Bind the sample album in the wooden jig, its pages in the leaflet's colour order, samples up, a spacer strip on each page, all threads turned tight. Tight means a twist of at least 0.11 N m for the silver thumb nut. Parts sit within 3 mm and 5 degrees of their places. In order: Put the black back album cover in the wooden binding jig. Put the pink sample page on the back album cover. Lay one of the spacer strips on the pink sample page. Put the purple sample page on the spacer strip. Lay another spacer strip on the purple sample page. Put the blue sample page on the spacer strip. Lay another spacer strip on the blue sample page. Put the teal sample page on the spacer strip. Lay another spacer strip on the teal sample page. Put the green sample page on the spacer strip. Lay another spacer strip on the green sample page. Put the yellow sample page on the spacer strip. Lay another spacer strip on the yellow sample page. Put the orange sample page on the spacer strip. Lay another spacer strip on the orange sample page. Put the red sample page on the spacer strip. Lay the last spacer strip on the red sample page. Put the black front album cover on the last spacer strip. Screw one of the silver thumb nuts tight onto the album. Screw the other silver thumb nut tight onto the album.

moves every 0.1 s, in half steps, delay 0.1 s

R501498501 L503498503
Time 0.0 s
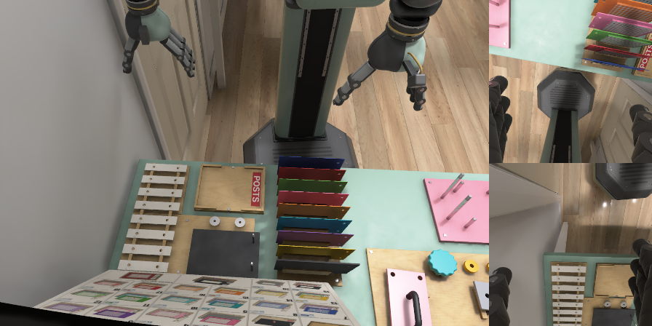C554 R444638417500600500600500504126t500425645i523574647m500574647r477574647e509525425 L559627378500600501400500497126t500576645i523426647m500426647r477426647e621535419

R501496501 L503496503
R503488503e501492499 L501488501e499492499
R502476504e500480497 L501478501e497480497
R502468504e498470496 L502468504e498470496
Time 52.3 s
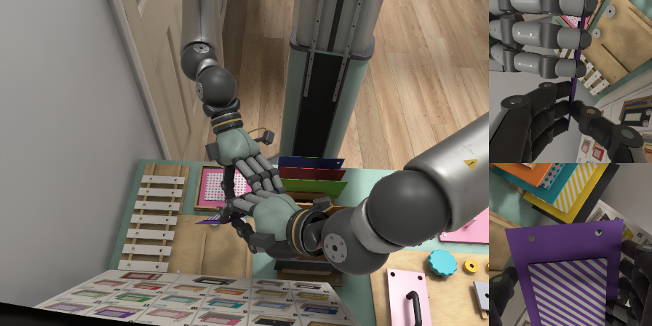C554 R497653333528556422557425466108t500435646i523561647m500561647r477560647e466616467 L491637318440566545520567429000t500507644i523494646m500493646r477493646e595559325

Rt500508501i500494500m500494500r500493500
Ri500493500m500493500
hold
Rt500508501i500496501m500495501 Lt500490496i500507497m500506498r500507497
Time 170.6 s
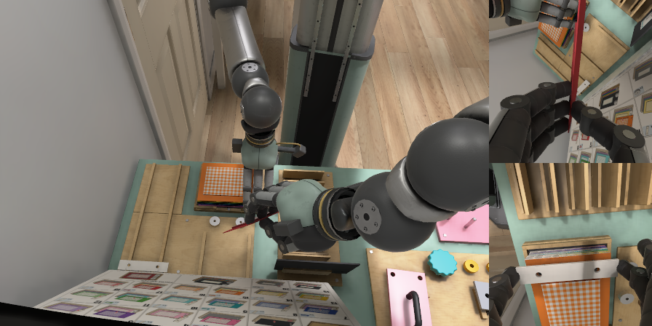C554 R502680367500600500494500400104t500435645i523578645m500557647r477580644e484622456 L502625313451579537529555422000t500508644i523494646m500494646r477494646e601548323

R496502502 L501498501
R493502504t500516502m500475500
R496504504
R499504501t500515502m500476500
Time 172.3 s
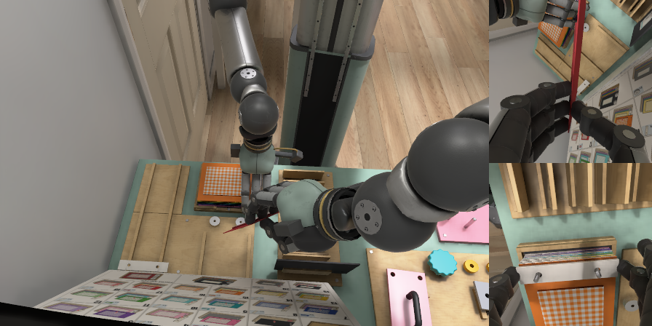C554 R501685367500600500494500400104t500436645i523578645m500558647r477578645e484622456 L502625313451579537529555422000t500508644i523494646m500494646r477494646e601548323

Rt500495502i500497502m500509502r500497502
Rt500492500i500497501m500514499r500496501
hold
Rt500493498m500509498
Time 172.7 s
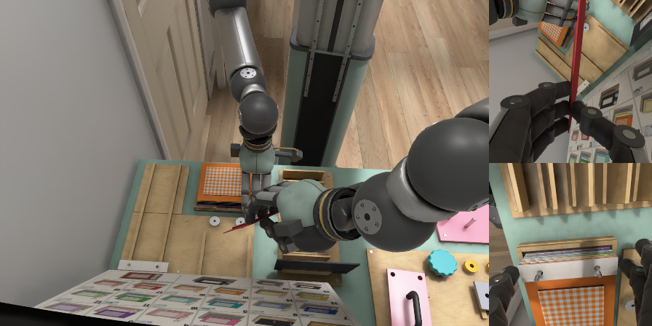C554 R500685367500600500494500400120t500430647i523575647m500568648r477574647e484622456 L502625313451579537529555422000t500508644i523494646m500494646r477494646e601548323

hold
hold
R501484501
R500470500497498500500
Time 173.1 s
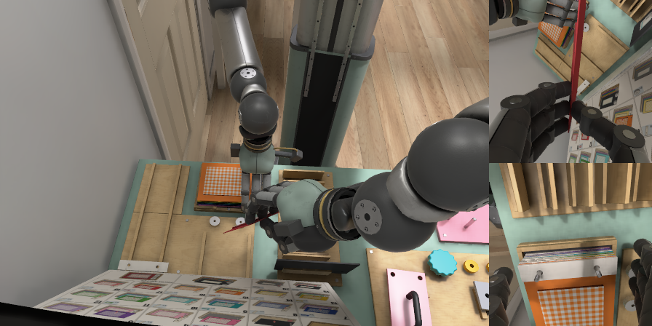C554 R500684367500600500494500400126t500425645i523574646m500574646r477574646e484622456 L502625313451579537529555422000t500508644i523494646m500494646r477494646e601548323

R497456492484488502500t500499500
R492444482470478502500
R489440473458462501500
R487444471452450501500 L499498504
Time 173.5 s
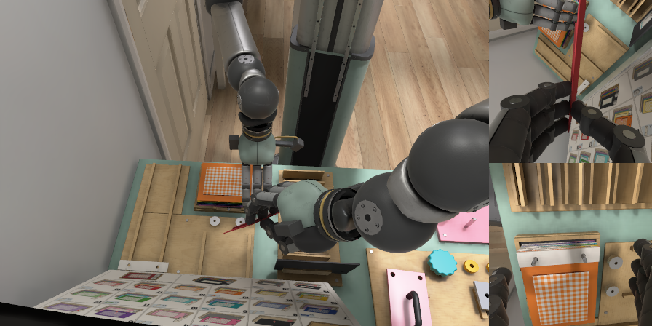C554 R499674363500599484506484401126t500424645i523574646m500574647r477574646e479620462 L502625313451579537529555422000t500508644i523494646m500494646r477494646e601548323

R485444466451448503500 L494504506500500503500
R485446464449450504500 L490512507503500506500
R486448465446454504500e519486538 L480524512507500510500
R486448465446460504500e472486529 L471532516510500512500
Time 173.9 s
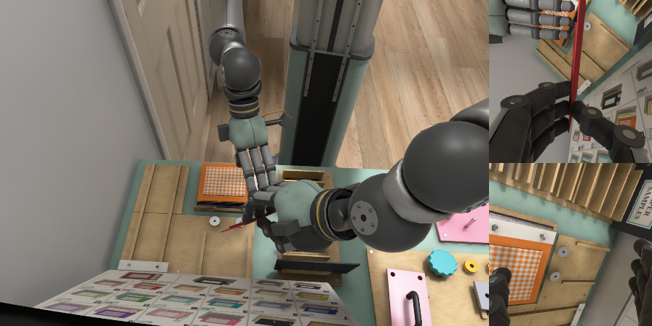C554 R496662354511586450542450424126t500424645i523574646m500574647r477574646e485617473 L500627314449577539527557423000t500508644i523494646m500494646r477494646e600551323

R484446465446462501500e450488518 L464538521512500514500
R485450464449466498500e448492508 L464536518512498514500
R491458461455472495500 L472526515509498511500
R496470458464482494500 L486514509506500508500
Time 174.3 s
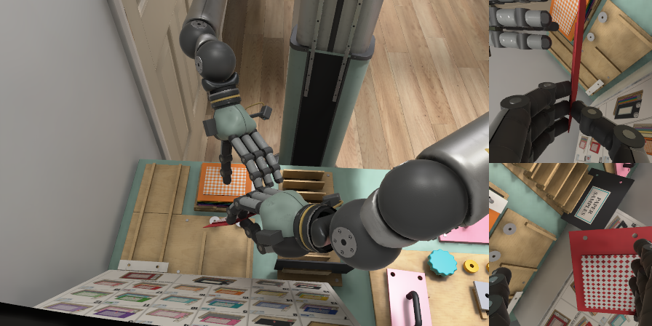C554 R494651346528562426558428462126t500424645i523574646m500574647r477574646e475615476 L492635318442568545522566428000t500508644i523494646m500494646r477494646e595560325

R505492463483494492500
R512506473497504492500
R510506487 L503498503499498501500
hold
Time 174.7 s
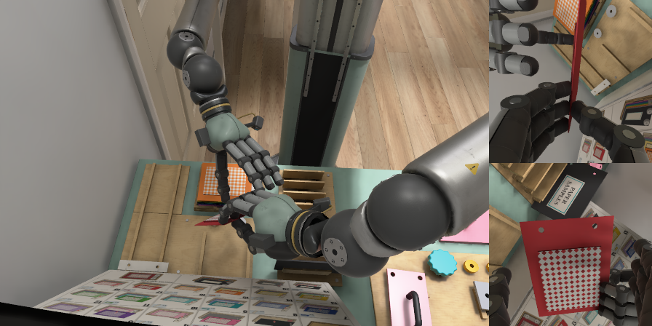C554 R495649338534552421555421472126t500424645i523574646m500574647r477574646e475617472 L491637318440565546520568429000t500508644i523494646m500494646r477494646e595561326

hold
hold
hold
hold
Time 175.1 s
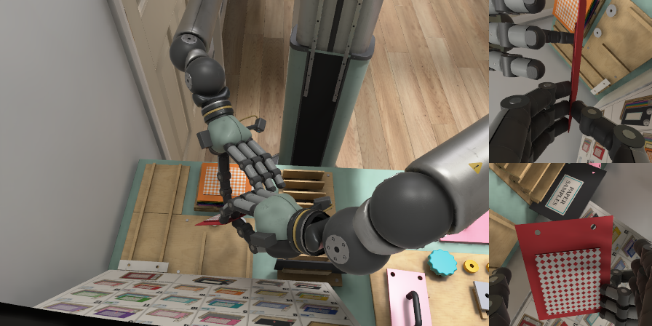C554 R495649338533552421555421472126t500424645i523574646m500574647r477574646e475617472 L491637318439565545520568429000t500508644i523494646m500494646r477494646e595561326

R503500500
R501500501
hold
hold
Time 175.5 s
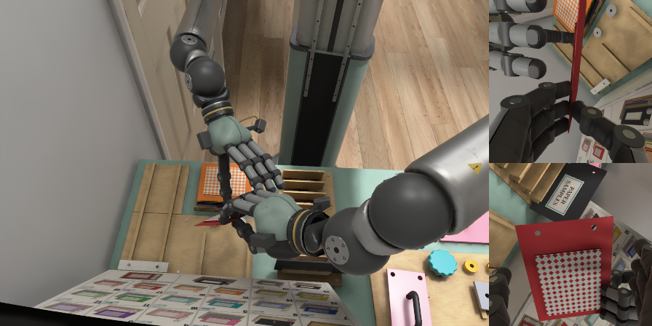C554 R495649338533552421555421472126t500424645i523574646m500574647r477574646e475617471 L491637318439565545520568429000t500508644i523494646m500494646r477494646e595561326

hold
R509510481504500501500t500504500i500496500m500496500r500496500
R516520466506500503500t500507500i500492500m500493500r500492500
R512514473506500503500t500510500i500490500m500490500r500490500
Rt500511500i500489500m500490500r500489500
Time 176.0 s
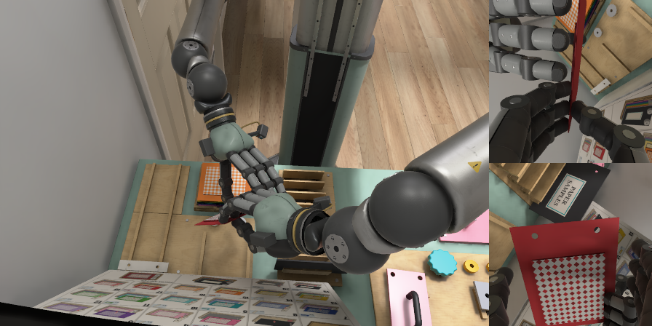C554 R496652333533554423556423470122t500429645i523569647m500569647r477568647e476619466 L491637318439565545520568429000t500508644i523494646m500494646r477494646e595561326

Rt500509500i500495500m500496500r500495500
Ri500495500m500496500r500495500
Rt500496500i500499500m500501500r500499500
Rt500498501i500497501m500498500r500497501
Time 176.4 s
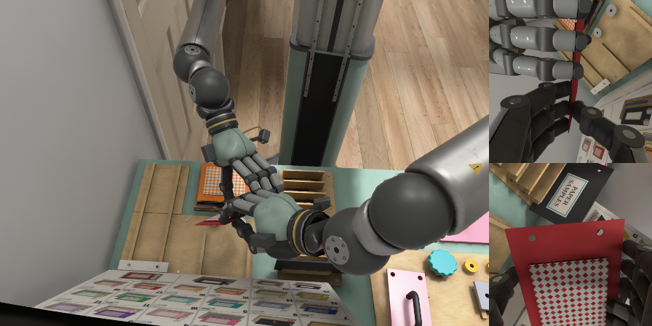C554 R496652333533555423556423469107t500437645i523561646m500562647r477561646e476619465 L491636318439565545520568429000t500508644i523494646m500494646r477494646e595561326

Rt500504502i500497501m500497501r500496501
Rt500507502i500496501m500496501r500495501
Rt500508501i500494500m500494500r500493500
Rt500508501m500495500
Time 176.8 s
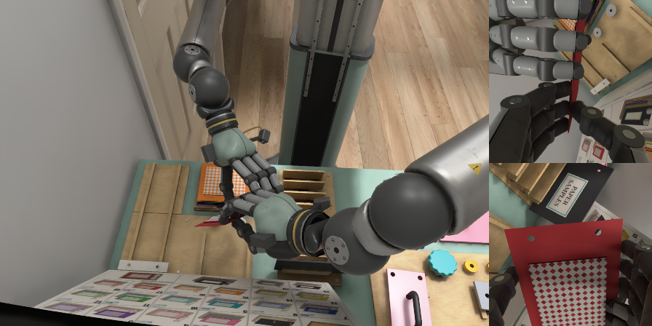C554 R496652333533555423556423469107t500435646i523560647m500560647r477560647e475619465 L491637318439565545520568429000t500508644i523494646m500494646r477494646e595561326

Ri500494501
Rt500509501i500495501r500494501
Lt500489495i500507497m500505498r500507497
R500500503 Lt500496498i500502499m500502499r500502499
L501500501t500501500i500499500m500499500r500499500
R500500503 L500500503
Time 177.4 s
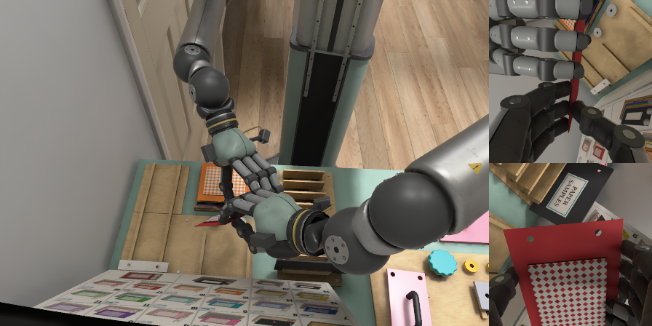C554 R496652333533555423556423469106t500436645i523559647m500559647r477559647e475619465 L491637318439565545520568429000t500508644i523493646m500493646r477494646e595561326

R499502501 Lt500501500i500499500m500499500r500499500
L500500503t500501500m500499500r500499500
R499500504 L500500503t500503500i500497500m500497500r500497500
R499500504 L500500503t500507500i500493500m500494500r500493500
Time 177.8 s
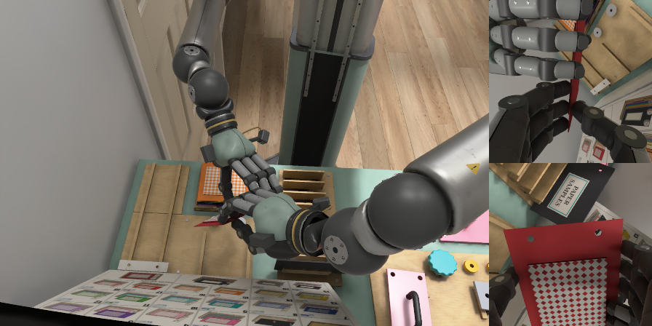C554 R496653333533555423556423469106t500436645i523559647m500559647r477559647e475619466 L490637318439565545520568429001t500510644i523492647m500492646r477492647e594561326

R499502504 Lm500494500r500493500
R493510507 L508492500t500505501
R486520512500502500500 L514482497r500497500
R485526524511512500500 L518476492m500498501
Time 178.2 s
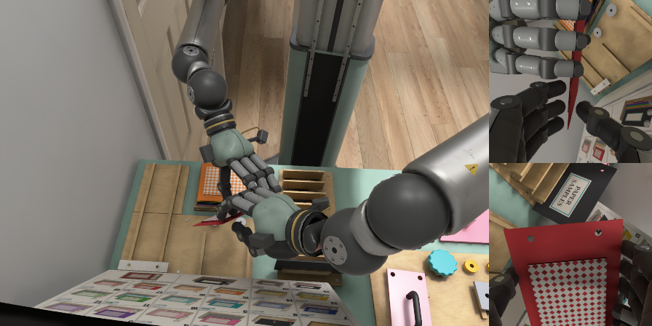C554 R494655334532555423556423469106t500436645i523559647m500559647r477559647e475618467 L491636318439565545520568429013t500516644i523485647m500486646r477486647e596561325

R487530540528522499500 L521476492499502499500
R494530550540530499500 L524488495496504496500m500499500
R499526554547536497500 L525504497491510492500
R500526552549540497500e554504496 L541520495483518483500
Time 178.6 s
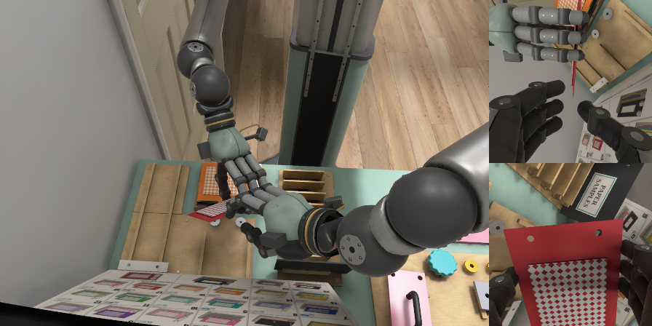C554 R492662343520571433547433443106t500435645i523559647m500559647r477559647e482618471 L496633316442568545520566427015t500517645i523485647m500485647r477485647e597557324

R498526551548540499500 L558530491475524477500
R500528552551540499500 L570538487468528473500
R500532552551540499500 L576542487465532470500
R500536552549540497500 L578542488464534468500e474454495
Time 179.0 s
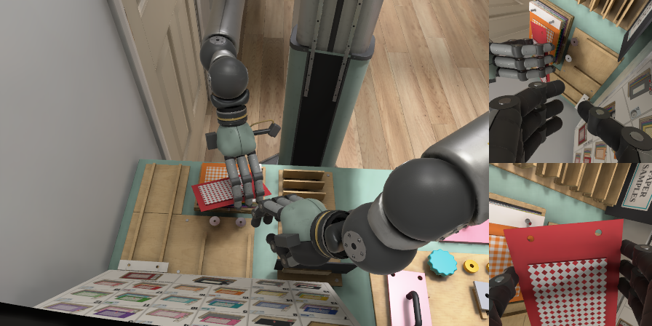C554 R491669355505591460524460412106t500436645i523559647m500559647r477559647e486619467 L509641313463585539514546413015t500517645i523485647m500485646r477485647e594549323

R497540552548538499500 L576542490464532468500e479462496
R498538545542534499500 L573538490465530470500
R498534534534528499500 L565534493471528472500
R502528521521516498500 L548524496478520479500
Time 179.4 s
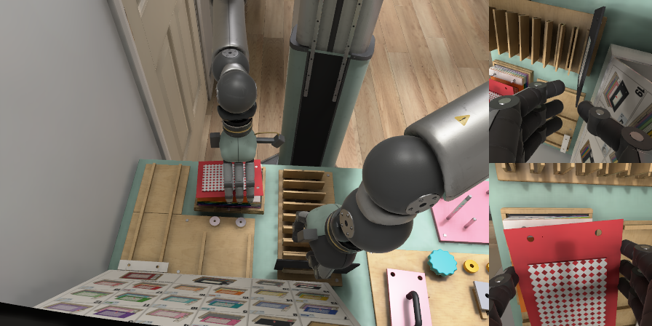C554 R490677366499600492497491400106t500436645i523559647m500559647r477559647e485621460 L526651310491598520499520402015t500517645i523485647m500485646r477485647e591542323

R500524508508504500500 L530514498487512488500
R500514503 L514506500493506493500
hold
hold
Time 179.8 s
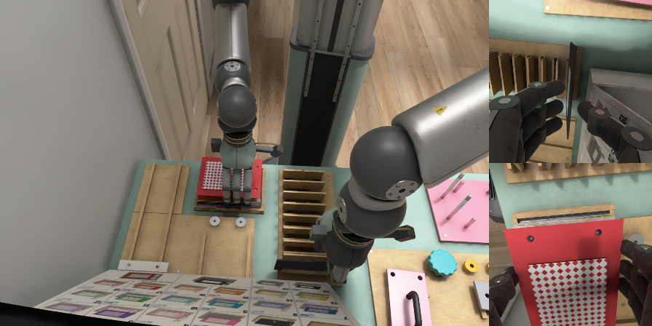C554 R490682368499600498493498400106t500436645i523559647m500559647r477559647e486621459 L532654309501599512492512401015t500517645i523485647m500485646r477485647e590542323

hold
hold
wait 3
R500502503
R500504503
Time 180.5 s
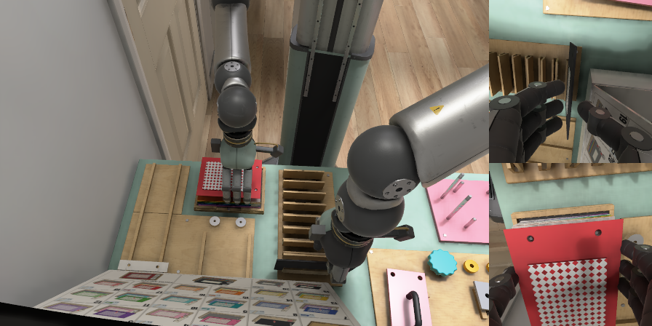C554 R490682368499600498493498400106t500436645i523559647m500559647r477559647e486621459 L532654309501599512493512401015t500517645i523485647m500485646r477485647e590542323

hold
hold
hold
R500502500
R500506500
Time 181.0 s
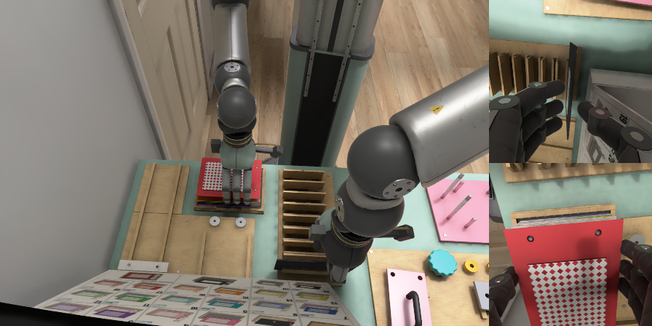C554 R490683368499600498493498400106t500436645i523559647m500559647r477559647e486621459 L532654309501599512493512401015t500517645i523485647m500485646r477485647e590542323

R500508503
R500510503
hold
hold
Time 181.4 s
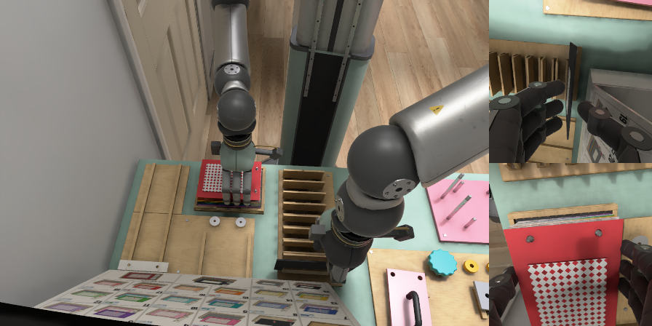C554 R490685368499600498493498400106t500435645i523559647m500559647r477559647e486621459 L532654309501599512493512401015t500517645i523485647m500485646r477485647e590542323

R501498501
hold
Rt500508502i500496500r500495501
Rt500505502i500502500m500499501r500501500
Rt500499502i500517498m500505501r500517498
Rt500492501i500531491m500510501r500526494
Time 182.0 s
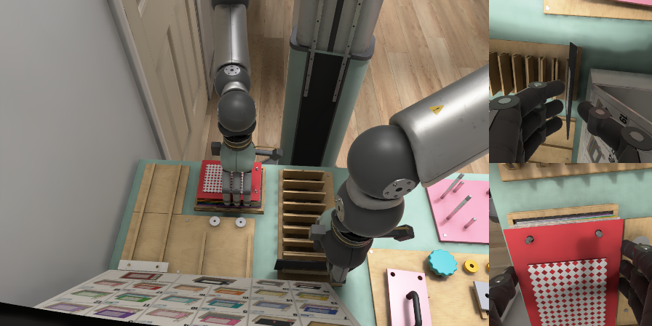C554 R490685368499600498493498400107t500435646i523560647m500560647r477560647e486621459 L532654309501599512493512401015t500517645i523485647m500485646r477485647e590542323

Rt500489499i500536486m500512500r500533488
Rt500492499i500524488m500510499r500528486
Rt500495499i500514491r500520487
Rt500498499i500508493
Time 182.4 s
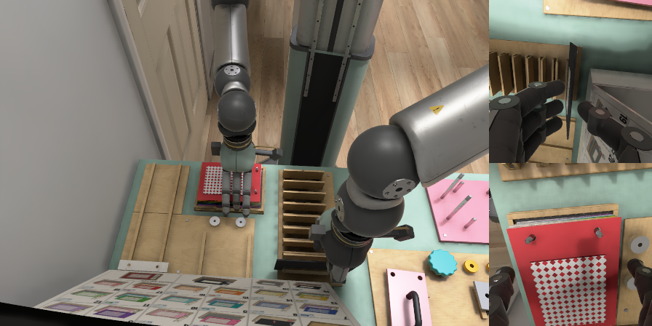C554 R490685368499600498493498400126t500426646i523595635m500573647r477596635e486621459 L532654309501599512493512401015t500517645i523485647m500485646r477485647e590542323

Ri500506495
R501496501r500504497 L499500504t500498500i500502500m500501500r500502500
R501486501r500503498 L486504506496500502500t500499500i500501500m500499500r500501500
R496474499500496500500r500504497 L466508509490500502500t500495498i500503499m500502499r500503499
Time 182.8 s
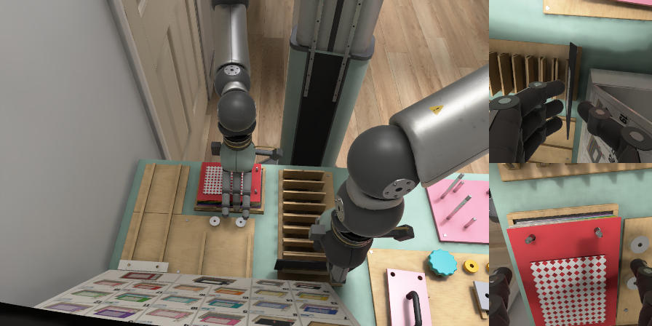C554 R490684368499600498493498400126t500425645i523602629m500574647r477601631e486621459 L531654309501599512493512401014t500516645i523485647m500485646r477485647e589542323

R477472481499480501500r500501499 L440516517482500502500t500498500i500501500m500501500r500501500
R455476460497462503500 L423524520475500503500t500499500m500499500
R438486446496448504500 L440534514479500502500t500494498i500503499m500502499r500503499
R430496437497440506500 L470542505489500500500t500500501i500501500m500500501r500501500
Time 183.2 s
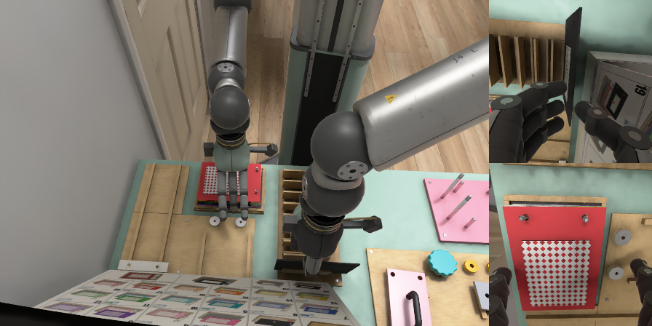C554 R483679361499600496514497401126t500425645i523603629m500574647r477603629e489623452 L518659312499600498492498400012t500514645i523487647m500485646r477487646e578547325

R429498432497438506500 L490538502t500499500m500499500
R430496431494438506500 L500528500t500496499i500502500m500502500r500502500
R429498432494436506500 L503514500t500490495i500506498m500505498r500506498
R426498435496436507500 Lt500501500i500500501m500503500r500500501
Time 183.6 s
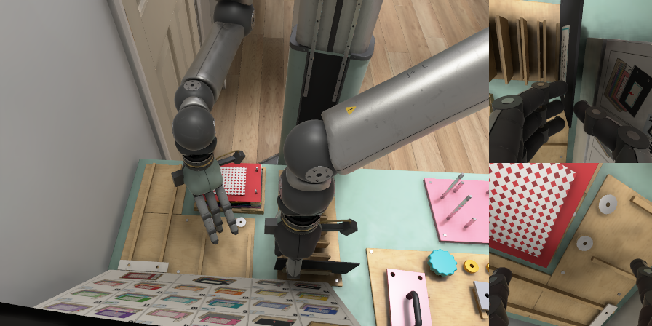C554 R467679346498600492558495419126t500425645i523603629m500574647r477603629e487623435 L515667312499600495492495400008t500511644i523489646m500486646r477488646e575551327

R428498437496438504500 Li500499501m500501501r500499501
R426496433496436504500 Lt500506503i500498501r500498501
R428496431494436506500 Lt500504502
R429498435494440506500 Lt500502501
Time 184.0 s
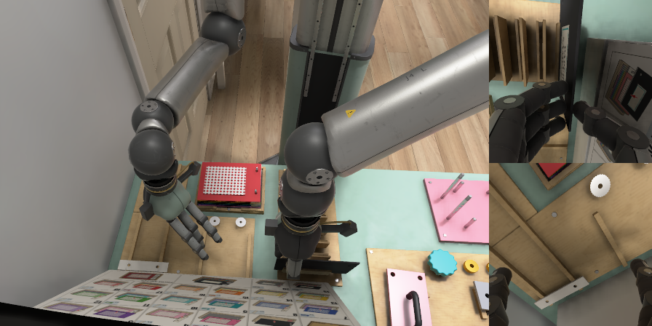C554 R451679331499599489590496456126t500425645i523603629m500574647r477603629e478620418 L515667312499600495492495400008t500513645i523488647m500488647r477488647e575551327

R436508442494446506500
R449516452496454504500
R471524475497474503500
R491524495499492501500
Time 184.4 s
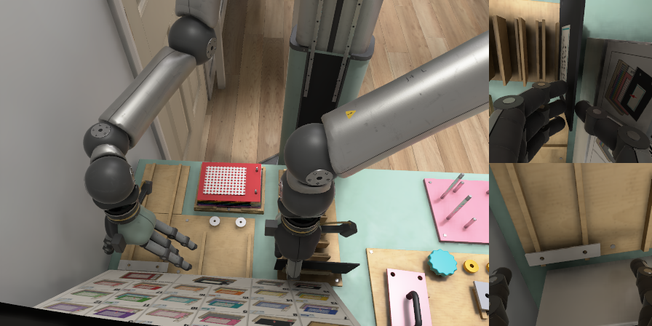C554 R438682318501599486600498493126t500425645i523603629m500574647r477603629e464614408 L515667312499600495492495400009t500514645i523488647m500488647r477488647e576551327

R502516504
hold
hold
hold
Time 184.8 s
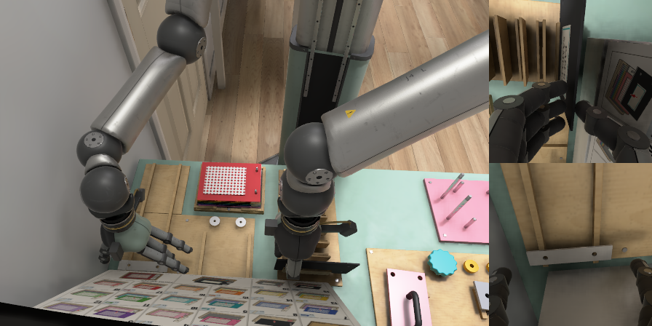C554 R437685319501599486600498494126t500425645i523603629m500574647r477603629e463614408 L515667312499600495492495400009t500514645i523488647m500488647r477488647e576551327

hold
hold
R504496501
hold
R504496501
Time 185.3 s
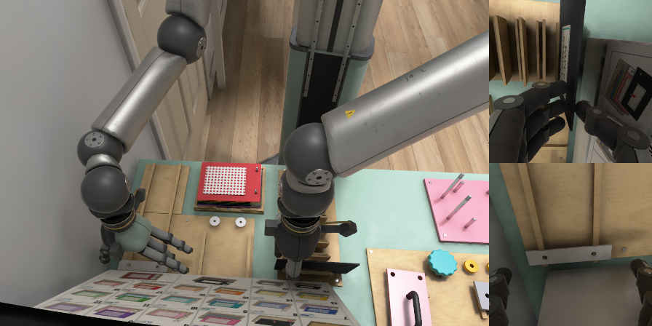C554 R438685318501599486600498494126t500425645i523603629m500574647r477603629e463614408 L515667312499600495492495400009t500514645i523488647m500488647r477488647e576551327

hold
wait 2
R500512503t500504500m500497500 Lt500496500i500504500m500504500r500504500
R500526503t500507500m500493500 Lt500494500i500506500m500505500r500506500
R500530503t500510500m500490500 Lm500505500
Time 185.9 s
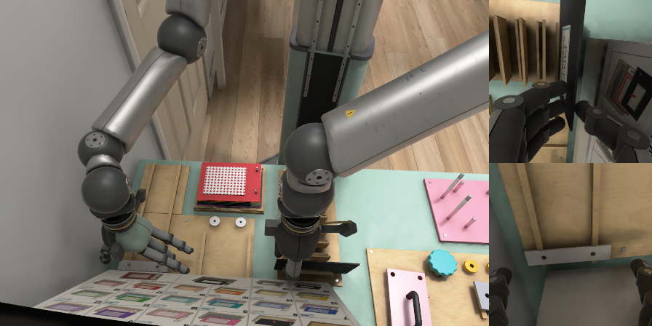C554 R438687319501599486600498494126t500427645i523603629m500572647r477603629e462613408 L515667312499600495492495400006t500513645i523489647m500489647r477489647e576551327

R500526503t500511500m500490500 Lt500494500i500506500m500506500r500506500
R501516501t500502501i500499501m500497501r500499500 Lt500496498i500503499m500502499r500502499
R503506500500500500500t500507502i500496503m500488502r500497503 Lt500490494i500505497m500504497r500505497
Rt500495499i500501500m500499499r500501500 Lt500483491i500508496m500507496r500508496
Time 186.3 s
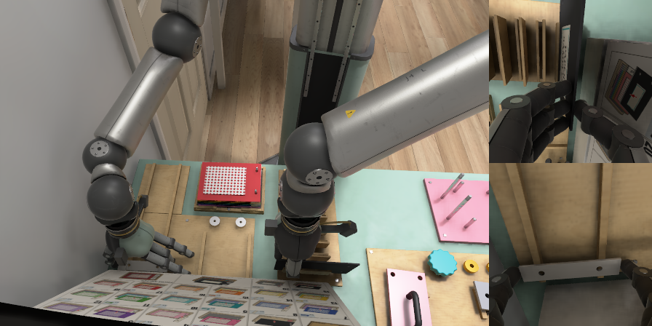C554 R437692319501599486600498494110t500435646i523602629m500563647r477602630e460613408 L515667312499600495492495400001t500511646i523492648m500492647r477493647e576551327

Rt500496499i500501499m500499499 Lt500483490i500509495m500508496
R503496503t500504501i500501500m500496501r500499500 Lt500483492r500509496
Rt500516502i500495504m500480502r500496503 Li500510496
Rt500523502i500494505m500470501r500494505 Lt500484492
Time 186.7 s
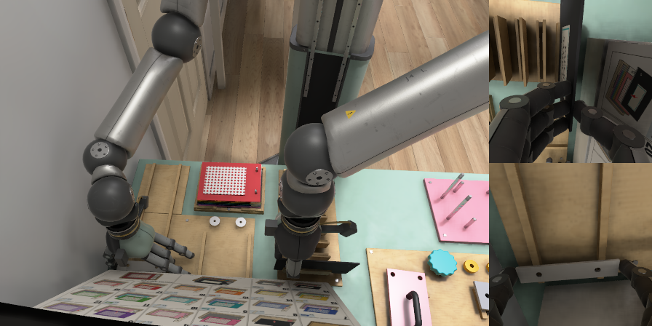C554 R437693319501599486600498494108t500434646i523602629m500559648r477600631e461613408 L515667312499600495492495400000t500509645i523493647m500493646r477493647e576551327

Ri500494505r500494505
Ri500494505m500471499r500495503
Ri500494505r500496503
Ri500493505
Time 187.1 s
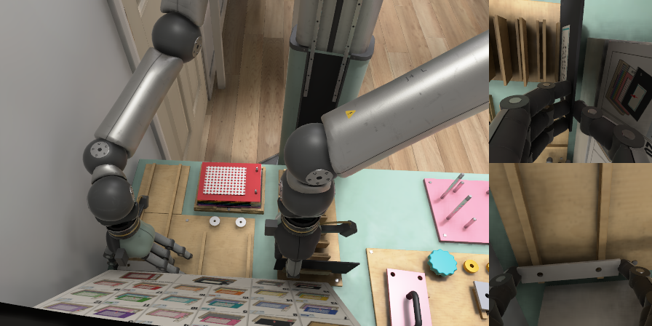C554 R438693319501599486600498494104t500437646i523595635m500558648r477591638e461613408 L515667312499600495492495400000t500509645i523493647m500493646r477493647e576551327

Rt500517501i500493504m500473500r500495503 L504496501
Rt500515502i500495503m500477501r500498501
Rt500513501i500494503m500480501
Rt500511501i500493504m500483501r500498501
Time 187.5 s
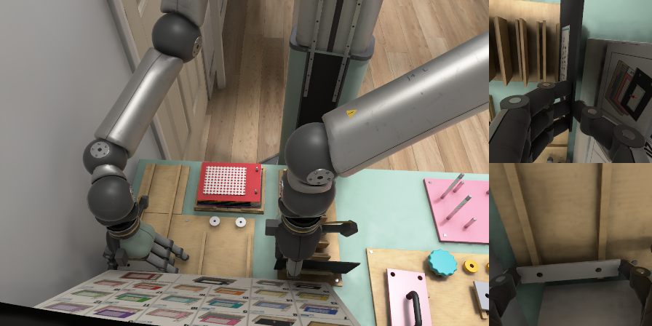C554 R438693319501599486600498494104t500437645i523588640m500558647r477587641e461613408 L515666312499600495492495400000t500509645i523493647m500493646r477493646e576551327

Rt500510501m500485501r500496502
R501490501t500509501i500495503m500487501 L503492500
R501476501t500508502m500488502r500496502 L501478499
R514460511500508500500r500496502 L501462493508500500500
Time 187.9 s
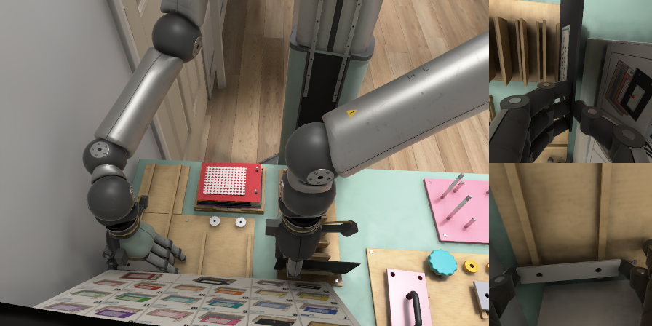C554 R437691318501599486600498494105t500437645i523581644m500559647r477584642e461613408 L515665312499600495493495400000t500509645i523493647m500493646r477493646e576550326

R535446525500520500500t500510502m500482501r500496502 L503448489527500498500
R558452544501530501500t500517502i500501499m500473500 L502434486541500495500
R578472560502532504500t500518502m500471500r500497501 L502424486547500495500
R591488570502532504500t500519502i500500499 L498408484540498499500
